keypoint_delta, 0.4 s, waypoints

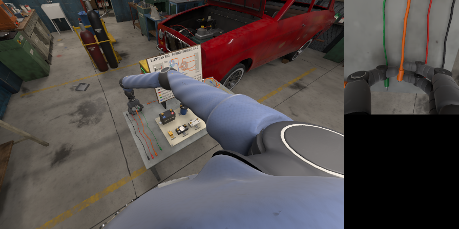R -354 901 727, 0 100 0, -86 0 -51, 7, tips 0 -17 158, 15 12 160, -15 13 160. Base. Camera 1723, 0 79 61, 100 0 0

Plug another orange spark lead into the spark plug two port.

R542442476482501486491499500t500517490i500487492m500487493 B500500500
